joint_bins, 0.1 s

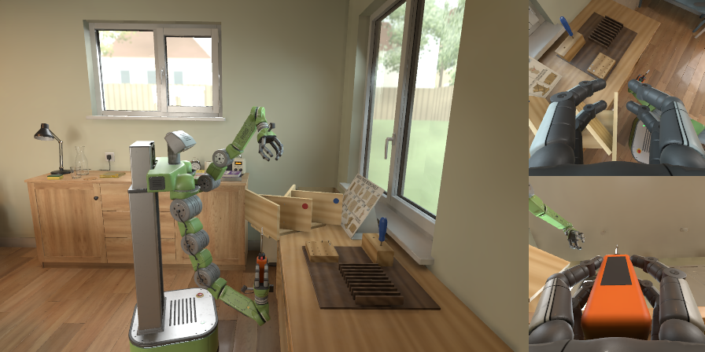R joints 37 15 -6 62 -126 -139 -15, 388 -429 720, 0 -1 100, -26 -97 -1, 35, tips 18 -25 145, 18 25 145, -18 25 146, -18 -25 146. L joints -35 107 28 12 84 -146 126, 496 -219 1158, 17 -62 -77, -96 -26 0, 30, tips 18 23 147, 18 -23 146, -18 -23 146, -18 23 146. Torso joints 339. Base. Camera 74 -1603 1362, 26 94 -20, 97 -26 1

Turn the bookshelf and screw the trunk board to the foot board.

128 128 128 128 128 128 128 40 128 128 128 128 128 128 128 128 128 128 128 128 128 130 124 129 127 129 127 62 128 128 128 128 128 128 128 128 128 128 128 128 121 128 128 128
